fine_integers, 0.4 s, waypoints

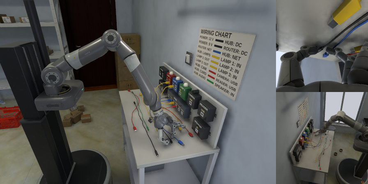R 727 -189 7, 39 -31 -86, 69 72 5, 22, tips 0 -24 157, 30 127 155, 0 22 160, -30 125 157. Camera 507 -860 671, 4 89 -45, 100 -4 -1
72744,-18901,689,9908,24359,-1972,2242,0,-2384,15738,3034,12693,15488,0,2188,16026,-3034,12457,15700

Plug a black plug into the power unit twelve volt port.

72661,-18815,149,9887,24407,-2072,1661,0,-1942,15788,3034,12439,15641,0,1688,16026,-3034,12518,15751
